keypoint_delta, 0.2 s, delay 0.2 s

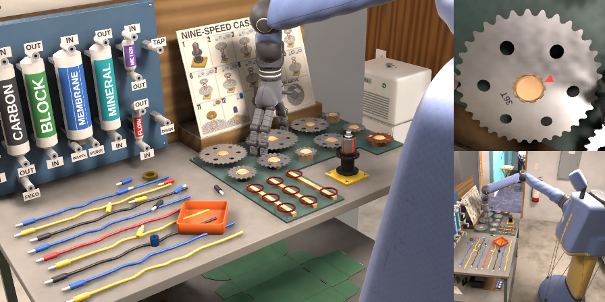R 94 673 1576, 0 100 -1, -48 0 -88, 152, tips 0 -89 177, 15 87 178, -15 87 178. Camera 1521, -2 41 91, 100 5 0

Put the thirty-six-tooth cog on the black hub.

R500500500489500480511500521t500518504i500487503m500486503
